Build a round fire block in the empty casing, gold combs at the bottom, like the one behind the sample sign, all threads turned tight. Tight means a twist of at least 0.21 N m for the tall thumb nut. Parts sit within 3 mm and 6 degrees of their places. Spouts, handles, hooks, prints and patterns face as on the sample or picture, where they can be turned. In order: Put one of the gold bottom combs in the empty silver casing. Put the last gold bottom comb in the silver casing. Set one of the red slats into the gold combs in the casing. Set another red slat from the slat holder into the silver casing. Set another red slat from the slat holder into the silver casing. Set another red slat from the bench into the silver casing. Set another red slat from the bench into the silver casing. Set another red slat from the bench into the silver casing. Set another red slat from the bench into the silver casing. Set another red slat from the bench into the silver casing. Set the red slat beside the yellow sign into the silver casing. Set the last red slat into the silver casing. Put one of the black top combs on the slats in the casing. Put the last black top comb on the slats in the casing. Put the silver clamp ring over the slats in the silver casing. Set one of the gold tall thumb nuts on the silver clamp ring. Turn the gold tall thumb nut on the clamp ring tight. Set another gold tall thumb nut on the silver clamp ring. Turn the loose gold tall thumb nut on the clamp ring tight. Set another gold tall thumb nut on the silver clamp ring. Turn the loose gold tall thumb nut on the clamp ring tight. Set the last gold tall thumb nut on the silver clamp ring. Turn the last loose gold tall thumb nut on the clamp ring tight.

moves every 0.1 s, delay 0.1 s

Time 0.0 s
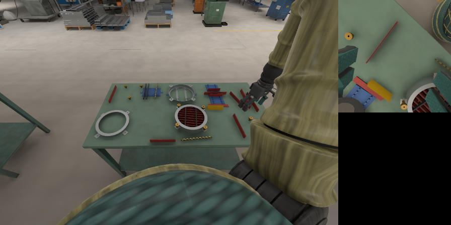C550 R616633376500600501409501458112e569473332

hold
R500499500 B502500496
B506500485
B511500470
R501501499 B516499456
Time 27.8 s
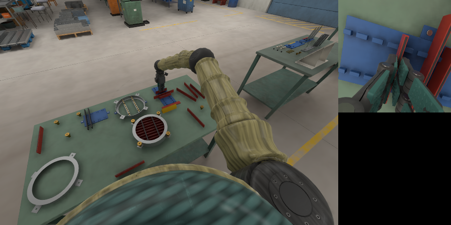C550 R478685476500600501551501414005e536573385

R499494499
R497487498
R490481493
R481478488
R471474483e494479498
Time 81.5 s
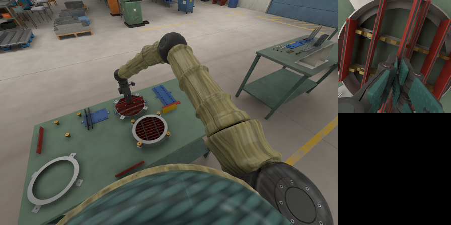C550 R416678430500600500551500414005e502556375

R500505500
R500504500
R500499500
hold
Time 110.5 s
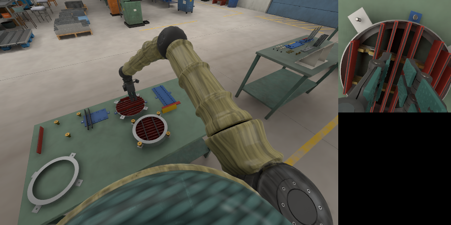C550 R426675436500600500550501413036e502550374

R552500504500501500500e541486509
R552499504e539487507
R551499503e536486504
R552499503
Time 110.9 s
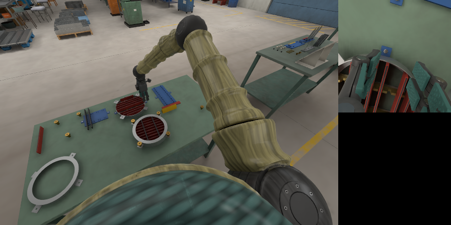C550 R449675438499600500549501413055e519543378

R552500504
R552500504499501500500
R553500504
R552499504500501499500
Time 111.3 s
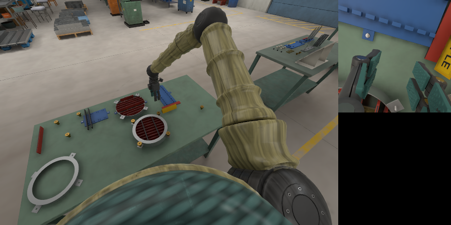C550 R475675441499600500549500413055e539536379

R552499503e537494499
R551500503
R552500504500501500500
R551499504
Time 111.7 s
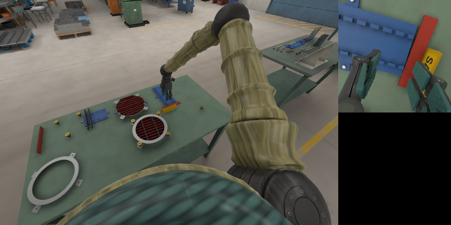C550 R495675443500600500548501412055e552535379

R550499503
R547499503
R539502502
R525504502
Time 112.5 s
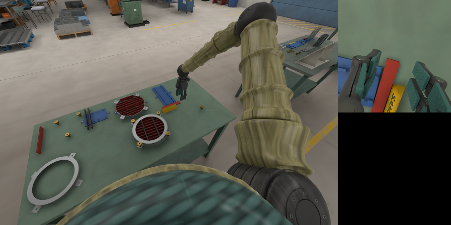C550 R522677445500600500548500412055e572534376

hold
R499504500500500500485
R499511500
R499517500500501499500
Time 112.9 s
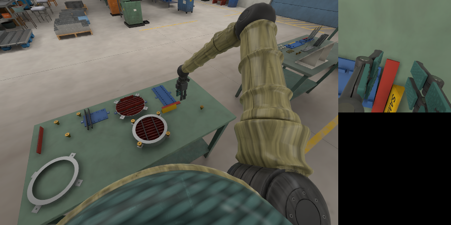C550 R522678445500600500547500412040e572534376

R500521500e496516506
R500520500e498515505
R500517499
R499510500
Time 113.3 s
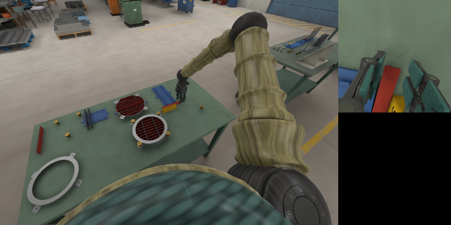C550 R522688445500600500546500411040e569542379

hold
hold
hold
hold
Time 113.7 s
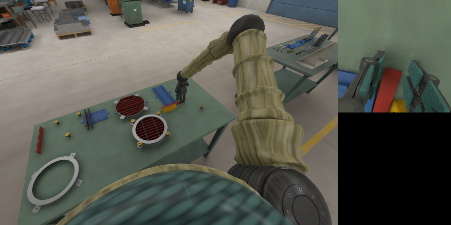C550 R522689445500600500546500411040e569542379

hold
hold
R499499499
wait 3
R499500499
R499502499
R500505500
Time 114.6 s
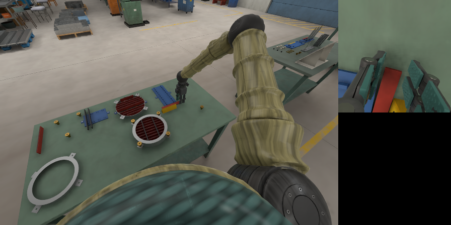C550 R521689445500600500546500411040e569542379

R500505500
R500504500501500501500
hold
R500500499500500500500
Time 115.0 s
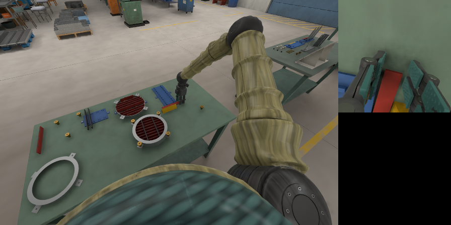C550 R522691445500600501546501411040e569544380

R499499499
hold
R499499499500500500460
hold
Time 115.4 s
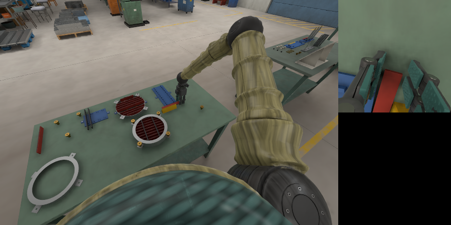C550 R522691445500600501546501411040e569544380

R500499500
R500500500
hold
hold
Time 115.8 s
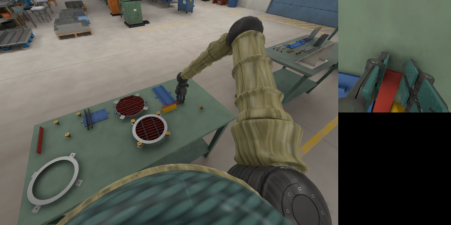C550 R522691445499600501546501411029e569544380

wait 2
R500495500
R500491500
R499487499
R499484499
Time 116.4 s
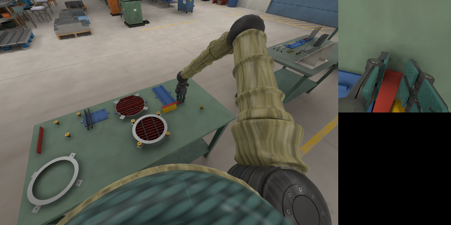C550 R522689445500600501546501411029e569542379

R499480500
R500477500
R500480499
R500486499
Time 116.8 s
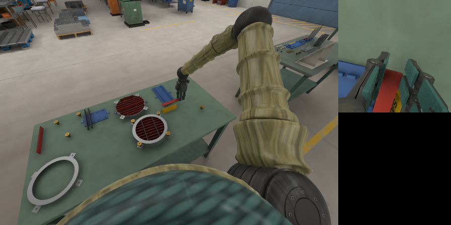C550 R522680445500600501546501411029e571537377

R500492500
hold
hold
hold
R499492499
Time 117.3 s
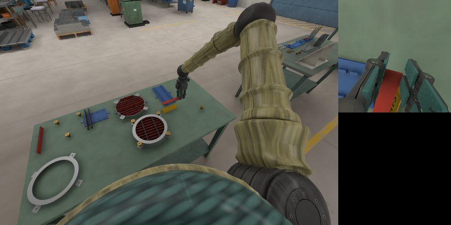C550 R522677445500600500546501411029e572534376

R499484499
R499473500
R500466498499501500500e509482491
R500460490496505498500e508477488
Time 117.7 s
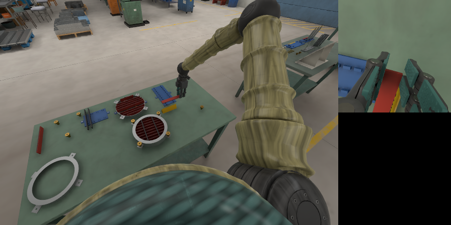C550 R522669445500600501546501411029e575528373

R501462481493510497500
R501475471489514496500
R502490464486518495500
R503499462484521496500
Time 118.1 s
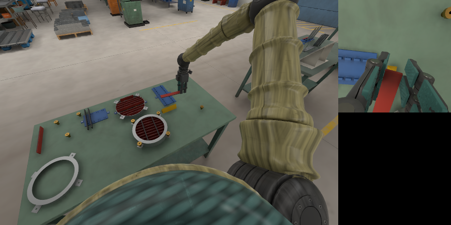C550 R522656438503600491534491406029e575520370

R502501461483521497500
R502500461484520499500
R502499461484521500500
R502499460484521501500e524508497
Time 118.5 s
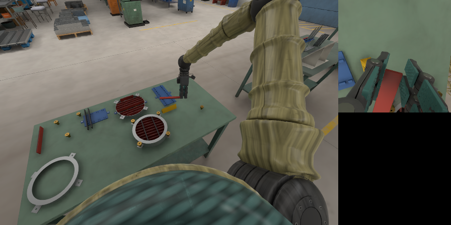C550 R524656421501595468503468405029e576519369

R502500461484521502500e529510496
R503500461484521504500e532510494
R502500461484521505500e536511492
R501499461485521506500
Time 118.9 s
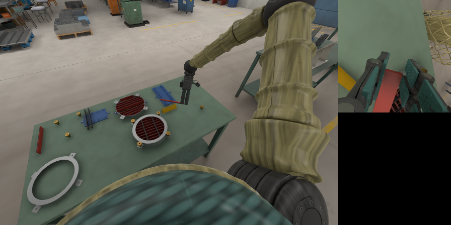C550 R525656402482583448473445421029e592523366

R501499462486520508500
R501499461486521509500
R502499462487521510500
R502499462488521510500
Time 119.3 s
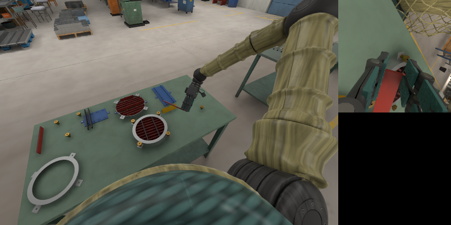C550 R526655385456568441459427446029e613530359

R502499462488521511500
R501499462490521512500
R502499463491520513500
R501498465492519513500e552533458
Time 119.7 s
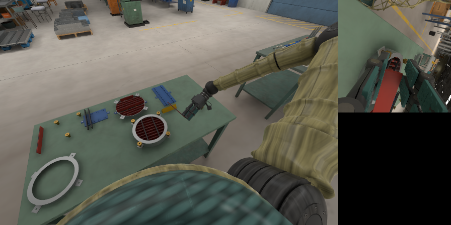C550 R527655369428549450460413472029e639544343

R501498468493517512500e538523464
R500499471495516511500e528517469
R499499472496515511500e524512472
R499498471497515511500e517510477
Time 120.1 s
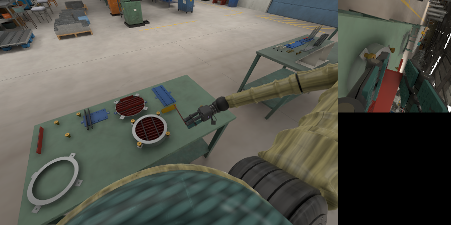C550 R528655356410530468471405490029e653552328

R500499469497517513500e514507481
R502503466498519514500e511510485
R503511470499518513500e509519492
R502519474499515512500e508533496
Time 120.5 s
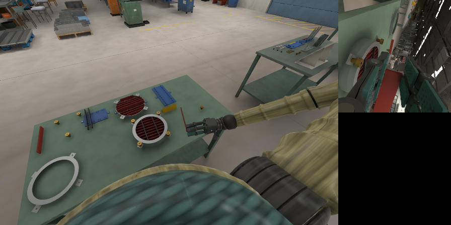C550 R529655344401514489487401498029e658555323

R502526481500511508500e507540496
R501530489501506505500e507542495
R500531494501503502500e509542488
R500532497
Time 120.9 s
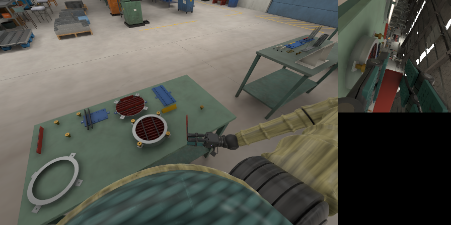C550 R530665335400500506500400500029e661571321

R500526499
R500520500
R499512500
hold
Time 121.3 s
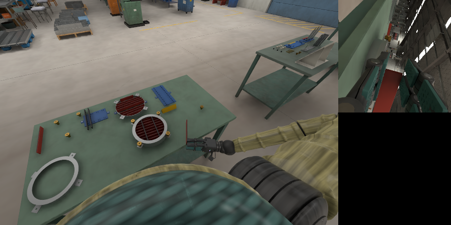C550 R530677335400499508501400500029e665587313

R499500500500500500500
hold
R500500499
R500506499500501499500
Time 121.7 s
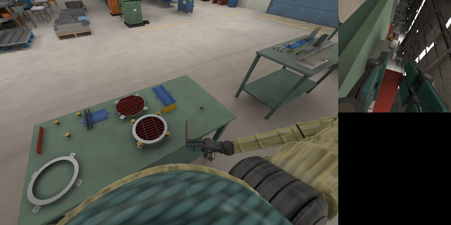C550 R530678335400499508501400500029e665589312

R500513499500501498500
R501518499
R500521500
R500520500
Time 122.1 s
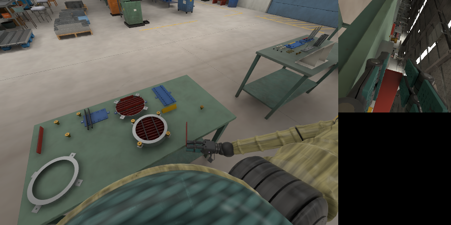C550 R530683335400501508499400500029e666593310

R499515500
R499508500
hold
hold
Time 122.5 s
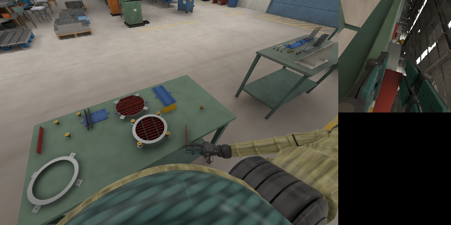C550 R530690335400501509499400500029e666602305

R500500500
R500502500
R500504499
R500504499
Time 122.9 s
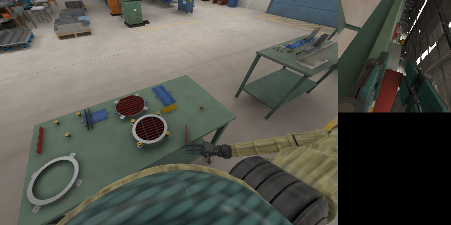C550 R530690335400501509499400500029e666602305

R499503500
R499503500
R500503500
R500502500
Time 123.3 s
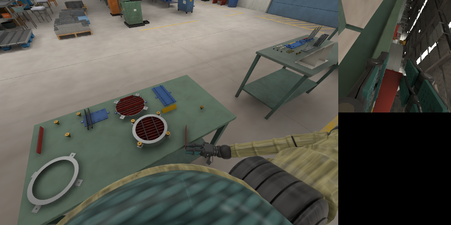C550 R530692335400501509499400500029e666604304

R499502500
R499500500
hold
hold
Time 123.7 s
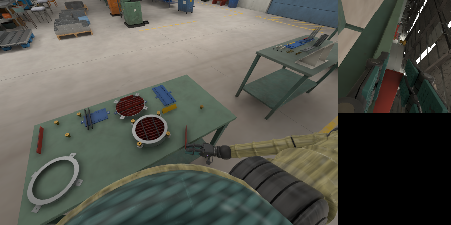C550 R530693335400501509499400500029e666605304

hold
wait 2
R500500499500500500513
hold
R499500500500500499500
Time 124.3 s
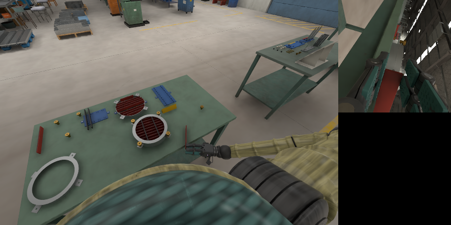C550 R531693335400501509499400500042e666605304

hold
hold
R505499499
R513498498
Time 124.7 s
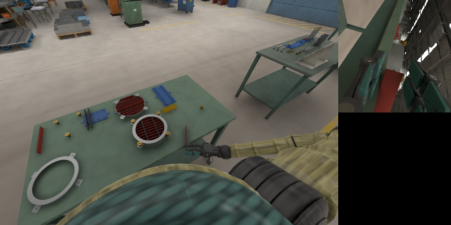C550 R531693335400502509498400500042e666604304

R517498498
R516498498
R510498499
hold
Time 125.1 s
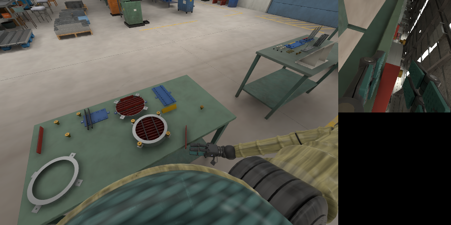C550 R538692334400502509498400500042e666596307

hold
R499493499
R500484499
R500473500
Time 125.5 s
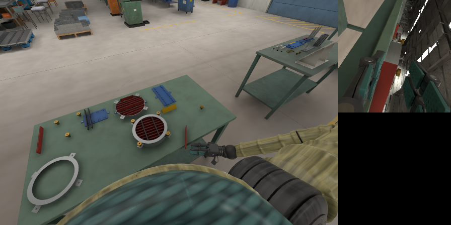C550 R538690334400502509498400500042e666595308

R499466501500499499500
R498465502500491496500
R497470504500483493500
R496482507501477489500
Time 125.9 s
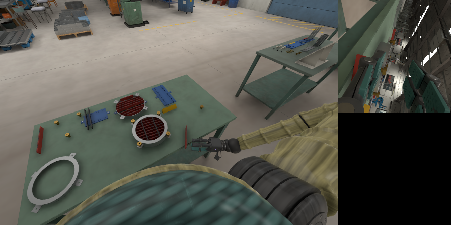C550 R538674335400508496492400499042e659569324

R497495508502473487500e483474523
R498501509503472487500e480482526
R499502509504474488500e477483529
R498501509506474488500e466479537
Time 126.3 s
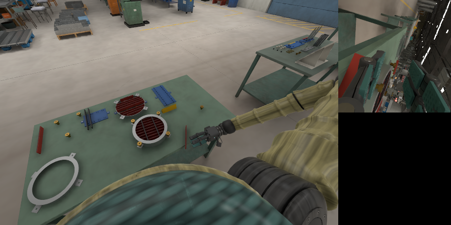C550 R536673339413527459476404488042e650559335

R497500509507473489500e458474542
R497500509508473489500e454473541
R497501509510473490500e447469541
R498501509511472491500e438465541
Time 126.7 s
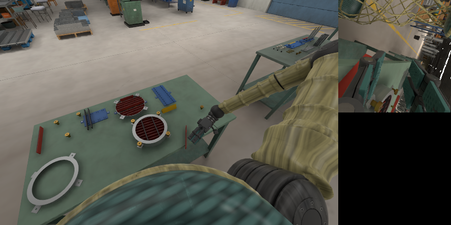C550 R536674342437544435470410468042e636550348

R498500510512471491500e434465536
R498500510513471492500e435466529
R498500510514471494500e437468523
R498500511514471496500e439470518
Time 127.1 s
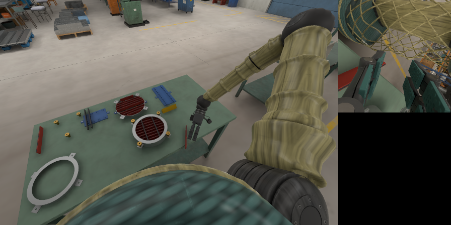C550 R535674347479564426483424438042e602533366

R498500512514470498500
R498500512515470499500
R497500511515471501500
R497500511515471502500
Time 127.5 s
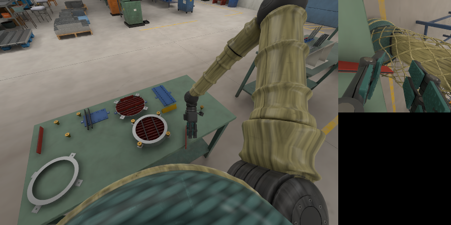C550 R534675352508578438511437423042e583524369

R498500512514471504500
R497500513514471506500
R497500512513471507500e472479492
R497500512512471508500
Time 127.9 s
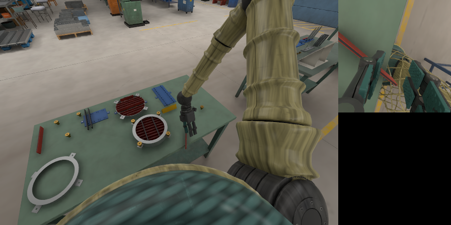C550 R533675357523590463549456425042e566513368

R496500512511471510500
R495500512510471511500
R496499512509471512500
R496499511507472513500e502489493
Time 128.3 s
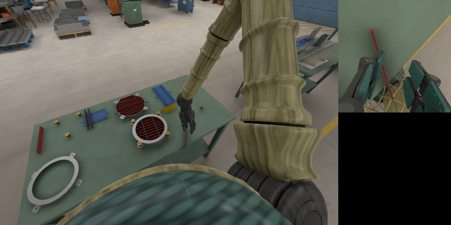C550 R531675364518598491587480454042e556503363

R496500511505473513500e523498496
R497500510504476512500e529501497
R498501507503483508500e522502498
R498500504501489505500e514501499
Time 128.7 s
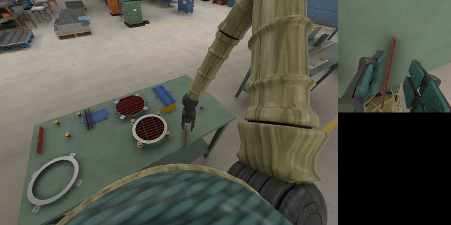C550 R529675368503600500599497487042e564503361

Re506500499
R499499501501499501500
hold
R500499500500500500500
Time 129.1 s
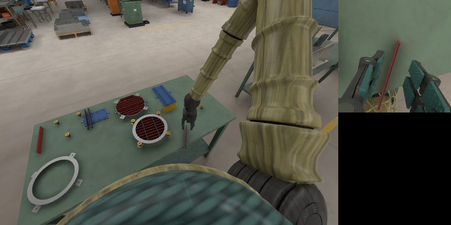C550 R529675368500600501600500492042e566503361

hold
hold
R498504492500500500480
R497509484e499509507
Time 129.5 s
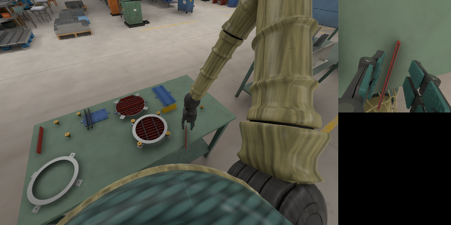C550 R529675368500600501600500492042e566503361

R496513477e509517510
R496516474e519525512
R498518481e519527513
R499517491e513524511
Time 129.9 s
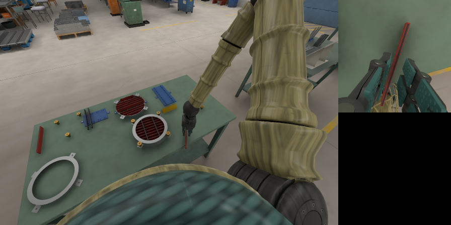C550 R527682358500600501600500492022e571513367

R499514497e508518508
R499511499e505513506
Re503507503
R500501499
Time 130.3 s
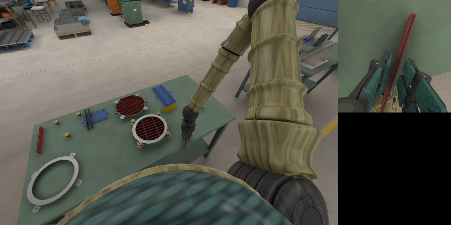C550 R528687357500600500600500492022e573519369

hold
hold
R500500500500500500478
hold
